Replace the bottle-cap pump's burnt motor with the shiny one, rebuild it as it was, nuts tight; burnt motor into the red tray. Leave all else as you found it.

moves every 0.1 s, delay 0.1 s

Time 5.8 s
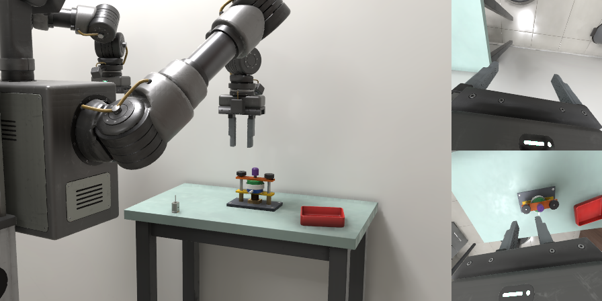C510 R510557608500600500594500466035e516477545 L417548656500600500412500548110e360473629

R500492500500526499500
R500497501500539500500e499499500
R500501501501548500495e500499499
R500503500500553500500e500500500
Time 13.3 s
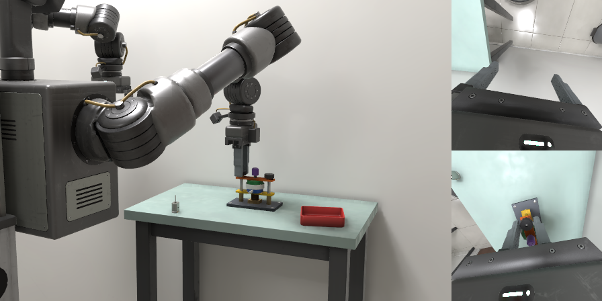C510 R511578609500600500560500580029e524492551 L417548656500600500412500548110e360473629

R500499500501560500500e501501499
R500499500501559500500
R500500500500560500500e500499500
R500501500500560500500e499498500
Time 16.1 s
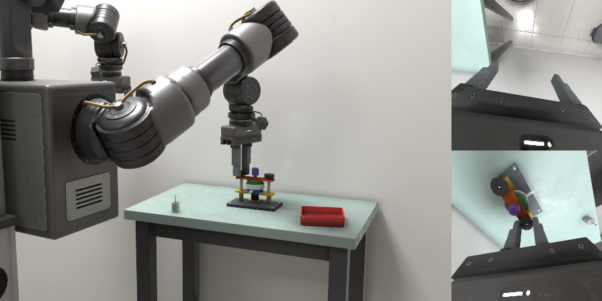C510 R510578609500600500452500412024e522488550 L417548656500600500412500548110e360473629

R501500500500440500500e500500500
R501500500500439500500
R501500500500440500500e501502500
R501500501500441499500
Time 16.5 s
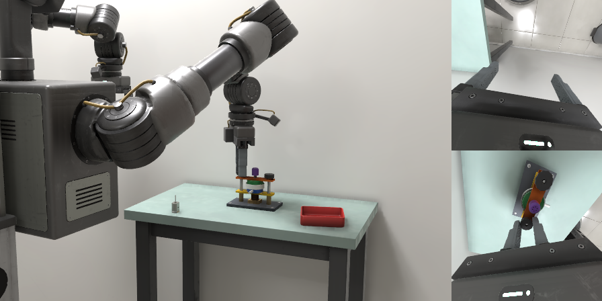C510 R510578609500600500538500408024e522488550 L417548656500600500412500548110e360473629

R501500501500440499500e501502501
R501500501500439499500
R501500501500440500500e501501500
R501500501500440500500
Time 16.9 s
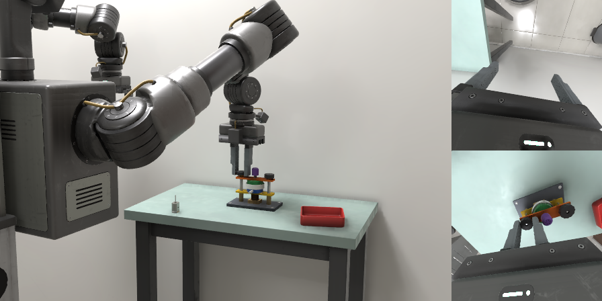C510 R511578608500600500596500471024e522488550 L417548656500600500412500548110e360473629

R500500501500440500500e499500500
R500500501500440500500e500500500
R500500501500440500500e501501500
R500500501500440500500
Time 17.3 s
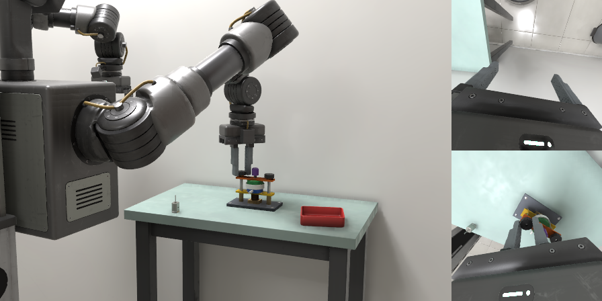C510 R511578608500600500582501557024e522488550 L417548656500600500412500548110e360473629

R500500501500440500500e500501500
R500500501500440500500
R499500501500442500500
R499500501500452500500
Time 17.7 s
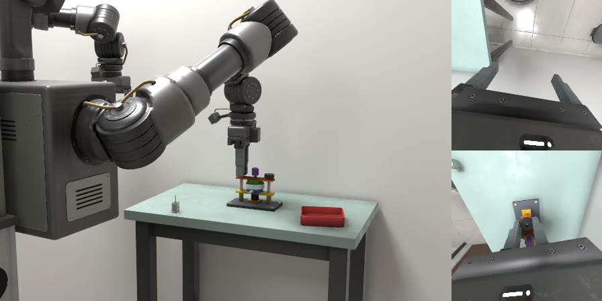C510 R511578609500600500509500600024e521487550 L417548656500600500412500548110e360473629

R499500500500465500500
R499500500500481500500
R499500500500493500500
hold
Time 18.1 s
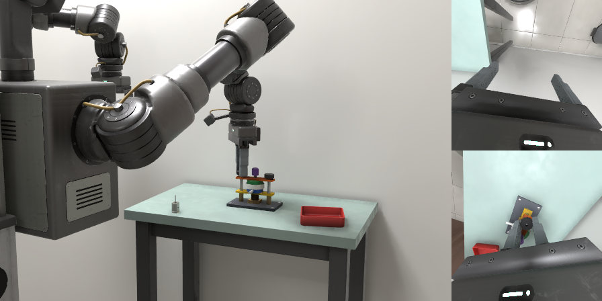C510 R511578609500600500476500597024e520485550 L417548656500600500412500548110e360473629

hold
R499500500500505500510
R499500500500513500505
R499500500500532500500
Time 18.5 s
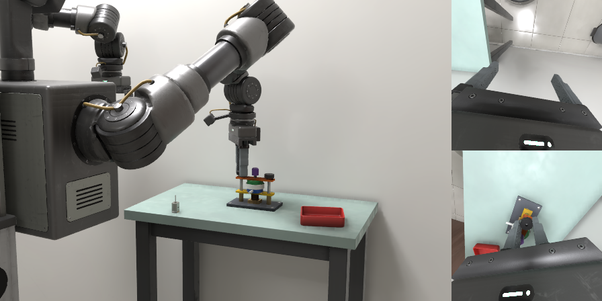C510 R511578609500600499483500599032e520486550 L417548656500600500412500548110e360473629

R500500500501551500500
R501500500501559500500
R500500500500560500500
R500500500500560500500
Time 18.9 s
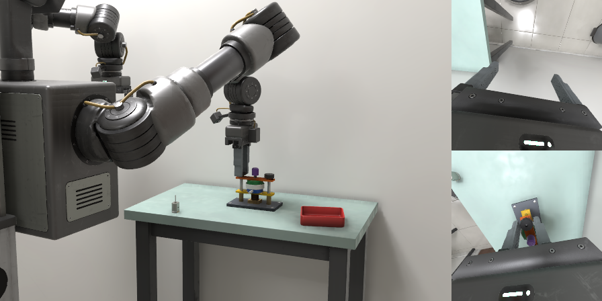C510 R511578609500600500560500580029e523490550 L417548656500600500412500548110e360473629

R500500500500560500500
R500500500500560500500e501502500
R500500500500559500500
R499499500500559500500e499498500
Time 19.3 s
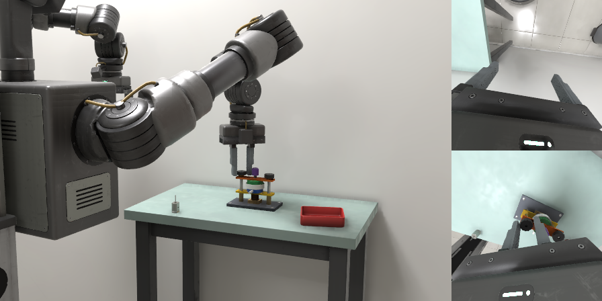C510 R511578609500600500600500504029e525493550 L417548656500600500412500548110e360473629

R500500500500560500500e500498499
R500500500500561500500e499497499
R500500500500560500500e500500499
R500499500500560500500e500500500
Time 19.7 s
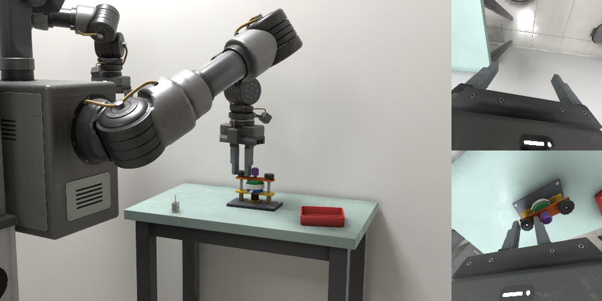C510 R511578609500600500565500424029e524492550 L417548656500600500412500548110e360473629

R500500500500560500500e500499500
R500500500500560500500
R500500499500560500500e499499500
R500500500500559500500
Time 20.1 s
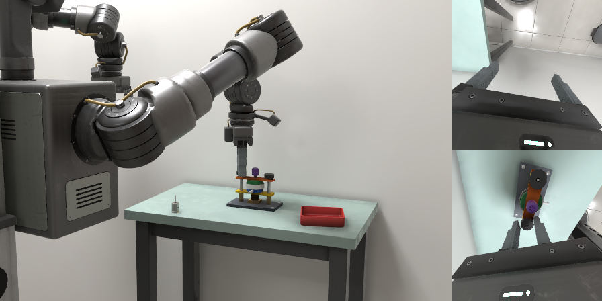C510 R511578609500600500482500402029e525492550 L417548656500600500412500548110e360473629

R499499500500560500500e499498499
R500500500500561500500
R500500500500560500500e499499500
R500500500500560500500e499498500
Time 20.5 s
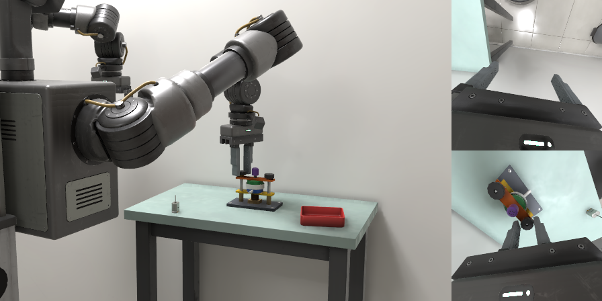C510 R511578609500600500412500452029e525493551 L417548656500600500412500548110e360473629

R499499499500558500500e501500499
R499500500500548500500e499498499
R500500500500534500485
R500499500500514500500
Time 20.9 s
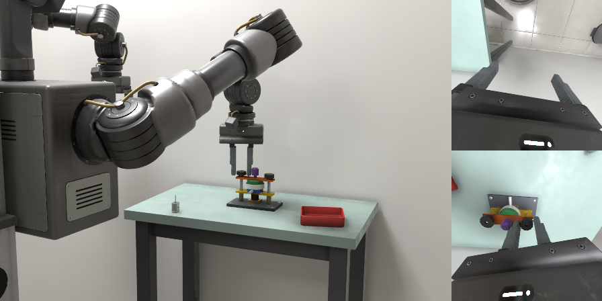C510 R511577609500600500402500521029e524492551 L417548656500600500412500548110e360473629

R500500500500494500500
R500500500500469500500e497493498
R500500500500450500500
R500500500500442500500
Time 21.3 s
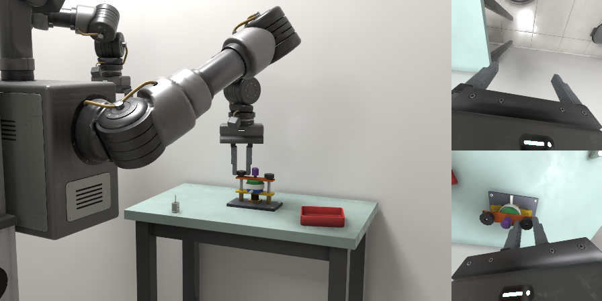C510 R511577609500600500401500483024e523490550 L417548656500600500412500548110e360473629

R500500500500440500500
R500500500500440500500
R501500500500440500500e498497500
R501500500500440500500e501502500
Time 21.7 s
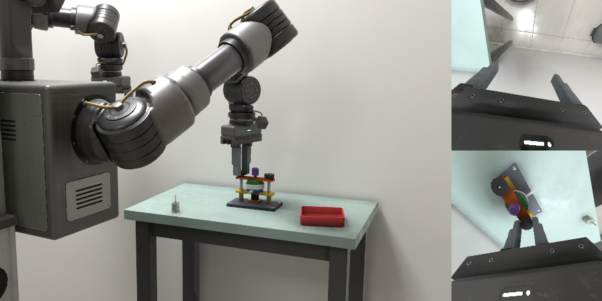C510 R510577609500600500452500412024e522488550 L417548656500600500412500548110e360473629

R501500500500440500500
R501500500500440500500e501501501
R501500500500441499500
R501500501500440499500e501502501
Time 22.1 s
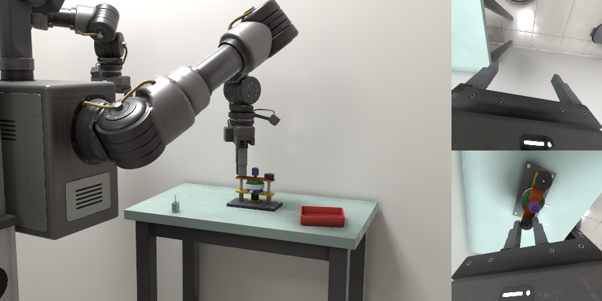C510 R510577609500600500538500408024e522488550 L417548656500600500412500548110e360473629

R501500501500440500500
R501500501500440500500e500501501
R501500501500441499500
R500500501500440499500e500501500
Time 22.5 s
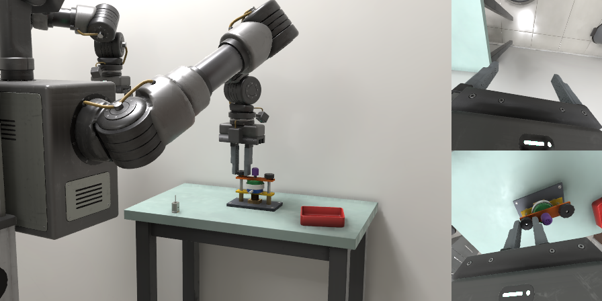C510 R511577609500600500596500471024e522488550 L417548656500600500412500548110e360473629

R500500501500439500500
R500500501500440500500e500501500
R500500501500440500500
R500500501500440500500e501501500
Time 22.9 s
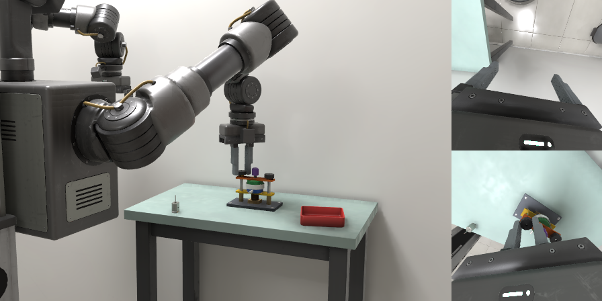C510 R511577609500600500583500556024e522488550 L417548656500600500412500548110e360473629

R500500501500439500500
R500500501500440500500e501502500
R500500501500442500500
R500500501500453500500
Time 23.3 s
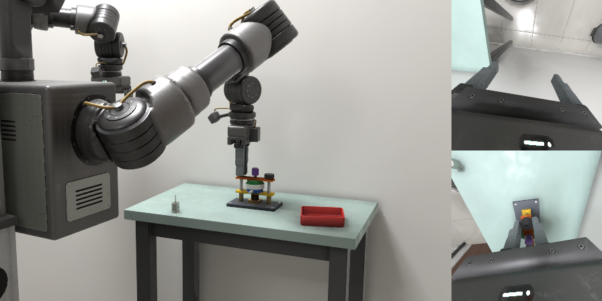C510 R511577609500600500509500600024e522488550 L417548656500600500412500548110e360473629

R500500500500464500500
R500500500500481500500
R500500500500494500500
R500500500500499500500
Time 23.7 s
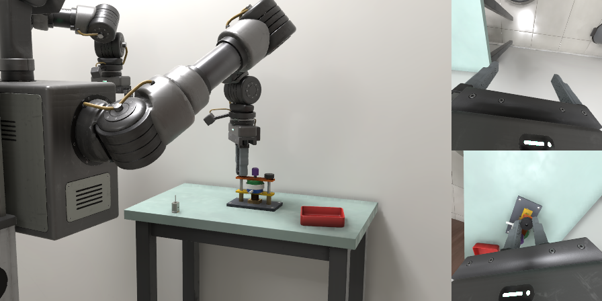C510 R511577609500600500476500597024e521486550 L417548656500600500412500548110e360473629

hold
R500500500500501500510
R500500500500505500505
R500500500500512500500
R499500500500531500500
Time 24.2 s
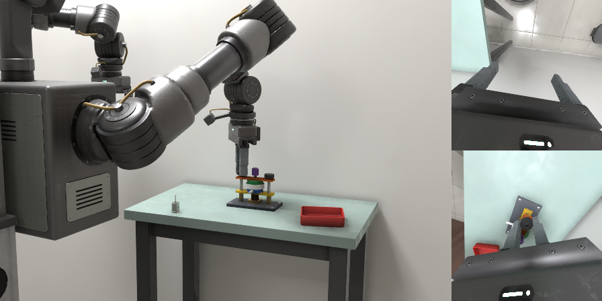C510 R511577609500600500481500598033e521487550 L417548656500600500412500548110e360473629

R499500500500550500500
R500500500500558500500
R501500500500560500500
R500500500500560500500
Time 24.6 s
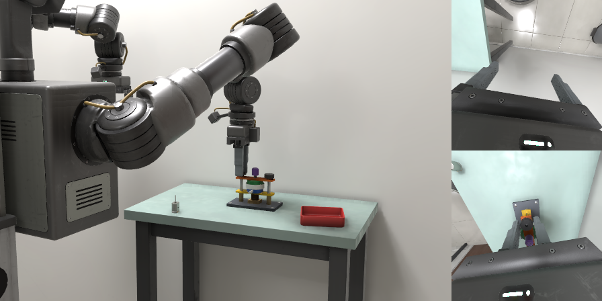C510 R511577609500600500550500587029e524491550 L417548656500600500412500548110e360473629

R499500500500561500500e503503500
R500500500500560500500e500498499
R500500500500560500500
R500500500500560500500e500500500
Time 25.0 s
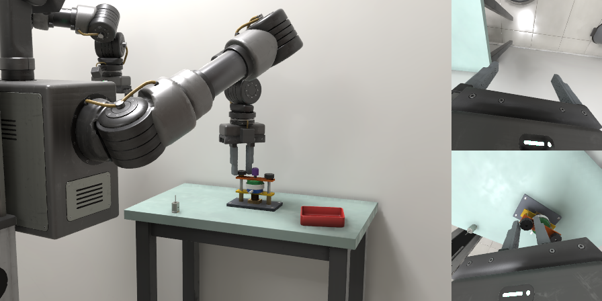C510 R511577609499600500599501515029e525493550 L417548656500600500412500548110e360473629

R500500500500560500500e498497500
R500500499500559499500e498497500
R500500500500560499500
R500499500500560500500e499498500
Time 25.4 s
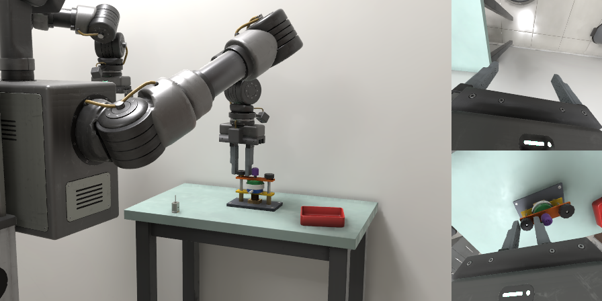C510 R511577609500600500574500432029e525493550 L417548656500600500412500548110e360473629

R500500500500560501500
R500500500500560500500e499498500
R500500500500560500500e499499500
R499499500500560500500e499499500
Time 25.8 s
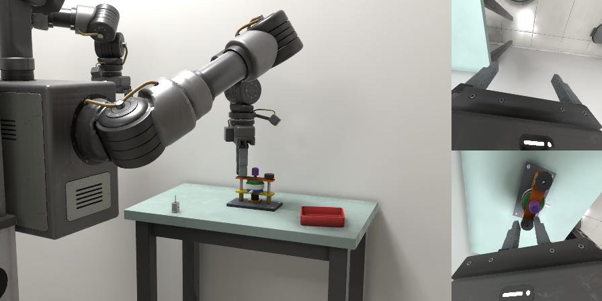C510 R511577609500600500493500400029e524492550 L417548656500600500412500548110e360473629

R500500500500561500500e500500500
R500500500500560500500
R500500499500560500500e500500500
R500500499500560500500e499498500
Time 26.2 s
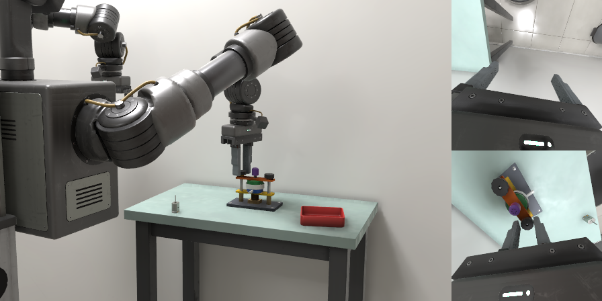C510 R511577609500600500418500443029e525493550 L417548656500600500412500548110e360473629

R500499500500557500500e498496499
R499500500500548500500
R500500500500534500485
R500500500500514500500
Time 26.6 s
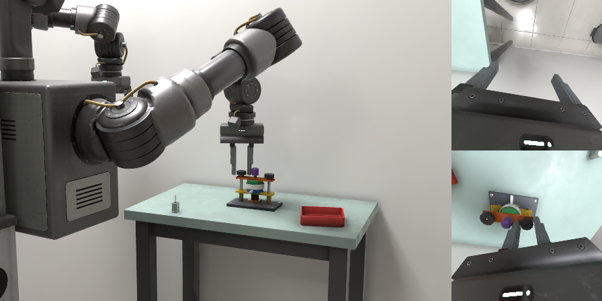C510 R511577609500600500401500516029e525493551 L417548656500600500412500548110e360473629

R500500500500494500500
R500500499500469500500e496492499
R500500499500450500500
R500500499500442500500
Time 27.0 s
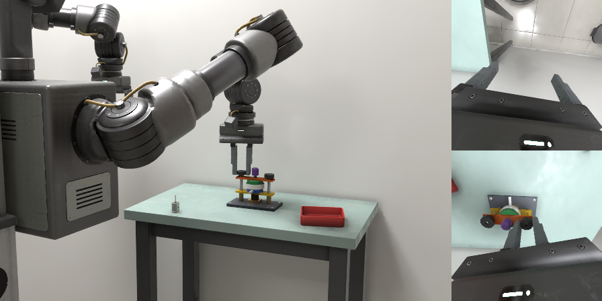C510 R511577609500600500400500494024e524491550 L417548656500600500412500548110e360473629

R500500500500439500500e492489499
R500500500500440500500e495494500
R501500500500441499500
R501500500500440499500e501501500
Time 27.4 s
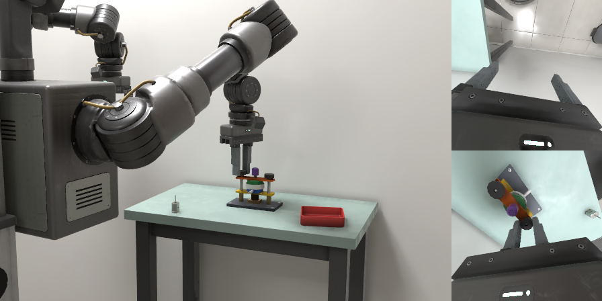C510 R510577609500600500442500419024e522488550 L417548656500600500412500548110e360473629

R501500500500439499500
R501500500500440500500e501501500
R501500500500440500500
R501500501500440500500e501501500
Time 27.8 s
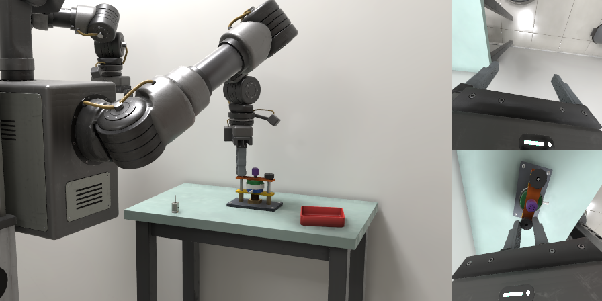C510 R510577609500600500528500404024e522488550 L417548656500600500412500548110e360473629

R501500501500440500500
R501500501500440500500e501502500
R501500501500440499500
R501500501500441500500e499499500
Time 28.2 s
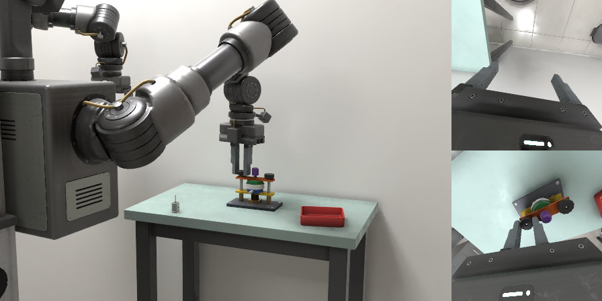C510 R510577608500600500587500451024e522488550 L417548656500600500412500548110e360473629

R500500501500439500500e500500500
R500500501501440500500e501501500
R500500501501439500500e501501500
R500499501500440500500e500500500
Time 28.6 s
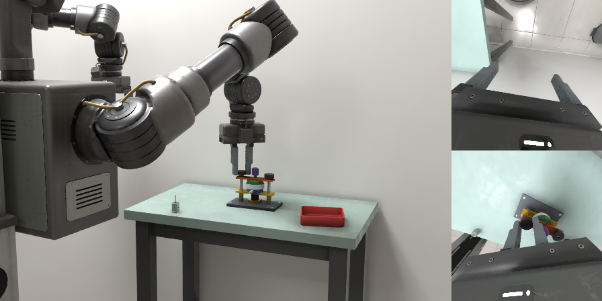C510 R511577608500600500588500548024e522488550 L417548656500600500412500548110e360473629

R500499501500441500500e500500500
R499498501500440500500e499499500
R499498501500441500500e500500500
R499498501500451500500
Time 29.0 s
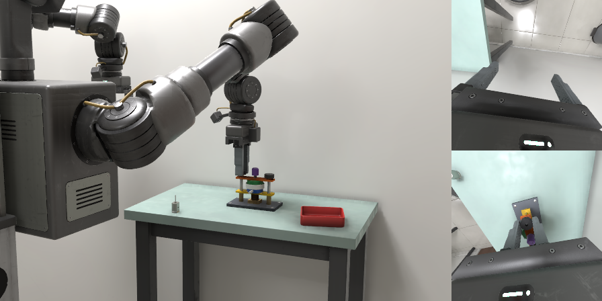C510 R511577609500600500519500598024e522488550 L417548656500600500412500548110e360473629

R499497500500465500500
R499497500500481500500
hold
hold
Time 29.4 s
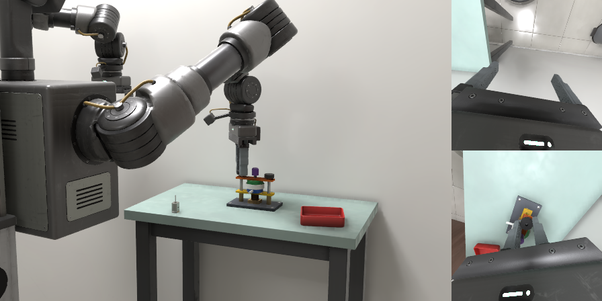C510 R511577609500600500476500597024e521487550 L417548656500600500412500548110e360473629

hold
R499499500500505500510
R499500500500513500505
R499500500500532500500
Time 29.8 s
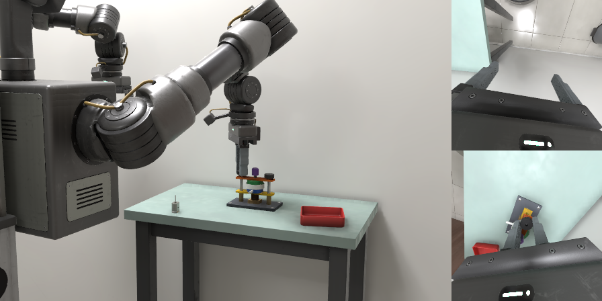C510 R511577609500600500480500598032e521487550 L417548656500600500412500548110e360473629

R500501500500550500500
R501501500500558500500
R501500500500559500500
R500500499500560500500e505507499
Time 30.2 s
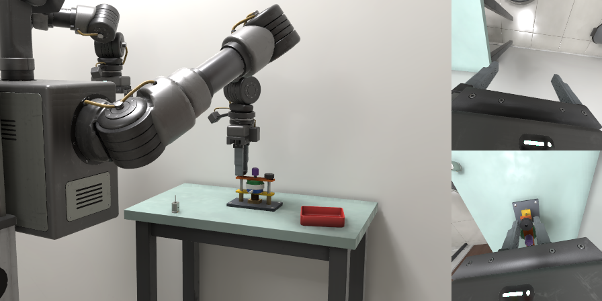C510 R511577609500600500550500586029e524492551 L417548656500600500412500548110e360473629

R500500500501560500500e501500499
R499500500501559500500e500499499
R499499500500560500500e498498500
R500500499500561500500
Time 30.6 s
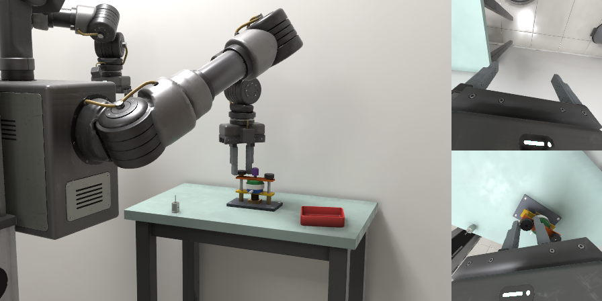C510 R511577609500600500599500515029e524492550 L417548656500600500412500548110e360473629

R501500500500560500500e499498500
R500500500500560500500
R499499500500560500500e499498500
R500500500500560500500e500499499
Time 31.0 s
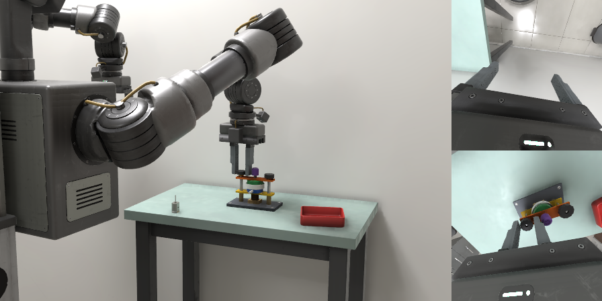C510 R511577609500600500573500432029e525492550 L417548656500600500412500548110e360473629

R500500500500560500500e500500500
R500500500500560500500e500500500
R500500500500560500500
R500500500500560500500e499499500
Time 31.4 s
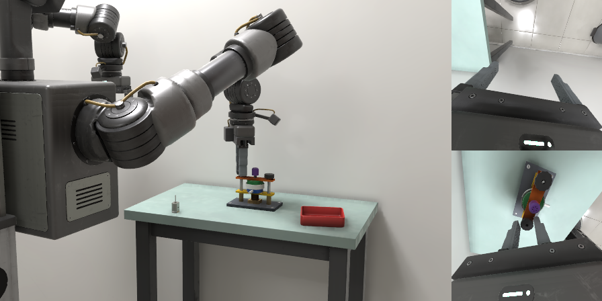C510 R511577609500600500494500400029e525493550 L417548656500600500412500548110e360473629

R500500500500560500500
R500499499500560500500e498496499
R500500499500560500500
R500500500500561500500e499498500
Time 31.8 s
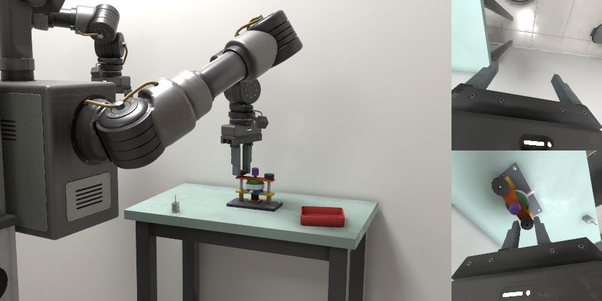C510 R511577609500600500418500442029e524492550 L417548656500600500412500548110e360473629

R500500500500558500500e499499500
R499499500500548500500
R499500500500535500485
R500500500500514500500
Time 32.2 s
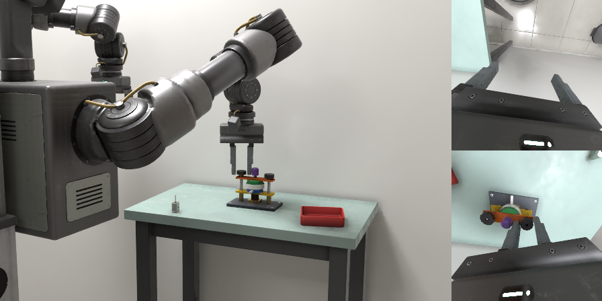C510 R511577609500600500401500516029e525493551 L417548656500600500412500548110e360473629

R500500500500493500500
R500500500500469500500e497493498
R500500500500450500500
R500500500500442500500
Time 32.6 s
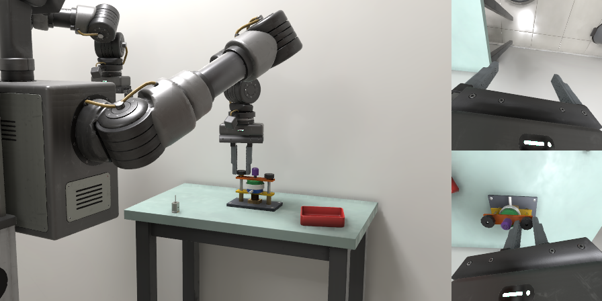C510 R511577609500600500400500493024e524491550 L417548656500600500412500548110e360473629

R500500500500440500500e494489498
R500500500500439500500
R501500500500440500500e498496500
R501500500500441500500
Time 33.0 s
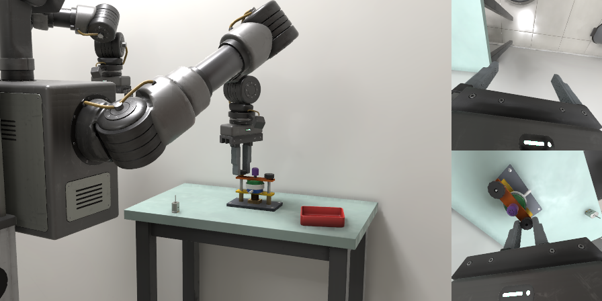C510 R510577609500600500443500418024e522488550 L417548656500600500412500548110e360473629

R501500500500441500500e500501500
R501500500500440499500
R501500500500440499500e501502500
R501500501500440500500
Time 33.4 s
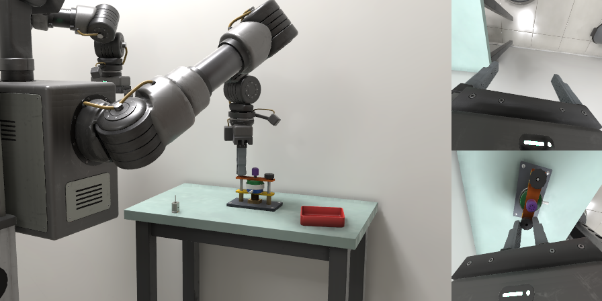C510 R510577609500600500516500401024e522488550 L417548656500600500412500548110e360473629

R501500501500440500500e501501500
R501500501500439499500
R501500501500440500500e501501500
R501500501501441500500
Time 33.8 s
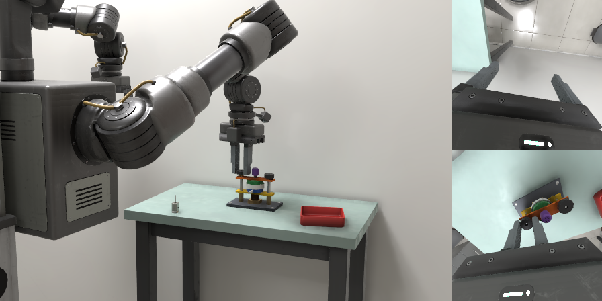C510 R511577608500600500592500461024e522488550 L417548656500600500412500548110e360473629

R500500501501440500500e501501500
R500500501500440500500
R500500501500439500500e501502500
R500500501500439500500
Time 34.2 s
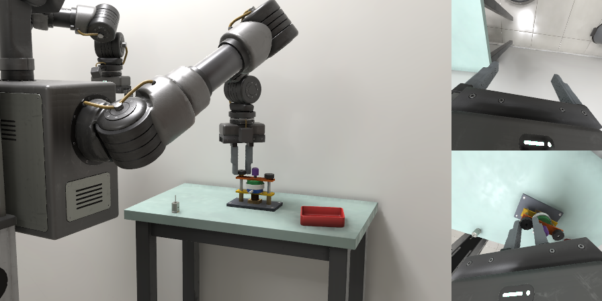C510 R511577608500600500588500547024e522488550 L417548656500600500412500548110e360473629

R500499501500440500500e501501500
R500499501500440500500
R500499500500443500500
R499498500500453500500
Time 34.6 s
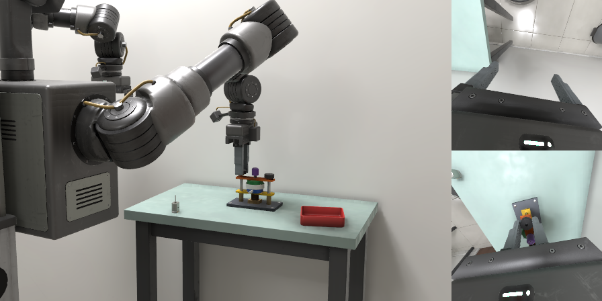C510 R511577609500600500518500598024e521487550 L417548656500600500412500548110e360473629

R499498500500465500500
R500500500500481500500
R500500500
R500500500500499500500
